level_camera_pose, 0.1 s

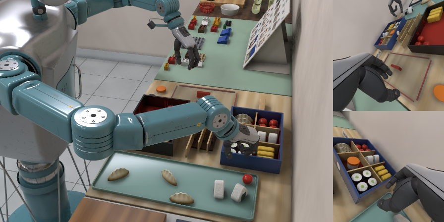R 195 713 850, -4 98 21, 98 1 18, 21, tips 15 22 124, 16 71 125, 7 44 74. L 65 679 1337, 0 100 0, -72 0 69, 40, tips 15 -20 124, 21 -74 125, 4 -74 125. Base. Camera 1590, 0 55 83, 100 1 0
R549678463496598521598501518021t500500500i500500500m500500500 L516670584500600500428500569040t500500500i500500500m500500500 B500500500

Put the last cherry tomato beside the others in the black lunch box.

R553678455494598520596500527020t500501500 Lt500501500m500501500
